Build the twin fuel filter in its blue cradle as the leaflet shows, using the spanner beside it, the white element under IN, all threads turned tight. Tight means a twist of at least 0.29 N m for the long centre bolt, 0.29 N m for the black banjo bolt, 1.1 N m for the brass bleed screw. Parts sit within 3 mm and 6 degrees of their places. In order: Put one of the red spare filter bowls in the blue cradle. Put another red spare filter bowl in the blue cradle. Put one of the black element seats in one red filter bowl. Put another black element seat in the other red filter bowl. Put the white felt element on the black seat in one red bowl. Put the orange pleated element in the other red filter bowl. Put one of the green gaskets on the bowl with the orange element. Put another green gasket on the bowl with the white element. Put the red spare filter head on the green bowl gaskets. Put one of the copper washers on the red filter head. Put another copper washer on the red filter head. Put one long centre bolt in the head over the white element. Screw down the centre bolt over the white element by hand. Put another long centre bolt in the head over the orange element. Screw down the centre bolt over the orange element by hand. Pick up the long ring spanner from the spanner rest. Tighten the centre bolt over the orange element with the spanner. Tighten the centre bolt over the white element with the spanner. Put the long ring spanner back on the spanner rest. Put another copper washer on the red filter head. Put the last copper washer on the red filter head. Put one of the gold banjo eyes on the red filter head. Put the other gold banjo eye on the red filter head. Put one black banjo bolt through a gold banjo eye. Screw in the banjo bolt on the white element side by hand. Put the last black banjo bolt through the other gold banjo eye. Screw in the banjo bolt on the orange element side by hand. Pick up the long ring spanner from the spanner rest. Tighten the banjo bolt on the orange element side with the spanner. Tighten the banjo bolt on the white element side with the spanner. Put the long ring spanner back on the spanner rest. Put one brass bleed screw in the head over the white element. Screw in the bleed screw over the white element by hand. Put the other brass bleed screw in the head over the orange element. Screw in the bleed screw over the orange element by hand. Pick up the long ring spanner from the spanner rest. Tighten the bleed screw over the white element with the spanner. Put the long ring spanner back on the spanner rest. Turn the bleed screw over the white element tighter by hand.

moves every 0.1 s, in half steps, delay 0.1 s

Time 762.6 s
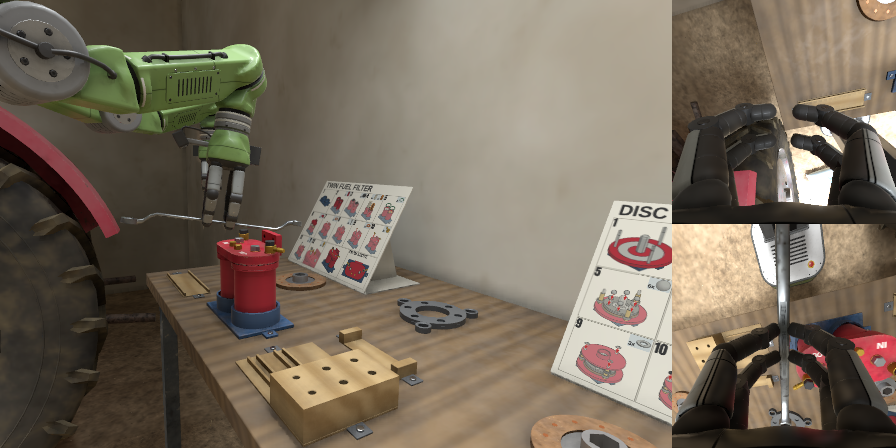C508 R456524414488599489480509598005t518489646i518511646m482511646r482489646e414474361 L406521542500600500533500406015t519515631i518484631m482485631r482516631e371473475

R602488479500560487500e542500516
R604490479502560489500e548498517 Le501496502
R604490479502560489500
R604490479502560489500
R604488479502560489500
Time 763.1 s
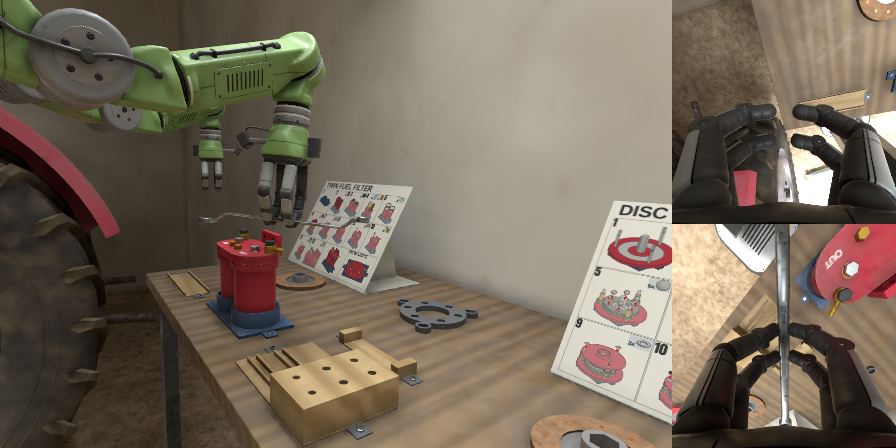C508 R481522409492600494530508595005t518490646i518511646m482511646r482489646e427474365 L406521542500600500533500406015t519515631i518484631m482485631r482516631e371472475

R602492479503560490500
R600496480504558489500t500527484m500463476
R593510481506554491500
R584524482505550494500
R568544487504540495500
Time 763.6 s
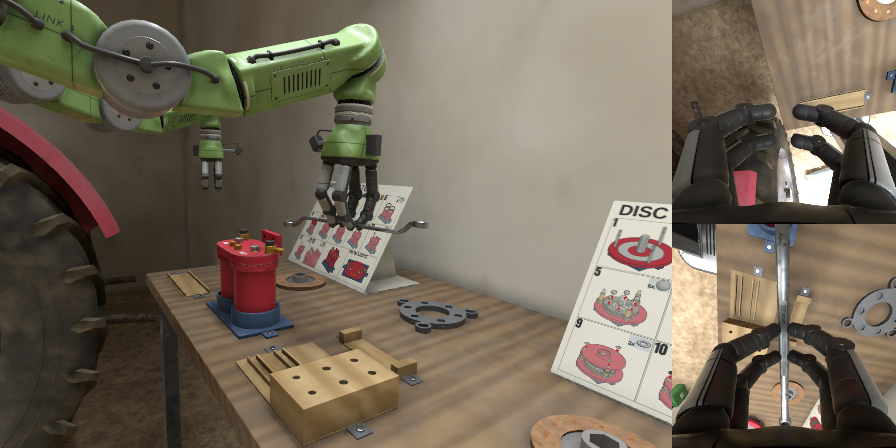C508 R506524405496600499573503569005t518489646i518511646m482511646r482489646e442476367 L406521542500600500533500406015t519515631i518484631m482485631r482516631e371472474

R552558489504530495500
R532566493504520495500
R516568495504512495500
R504570499
R499570498502502499500
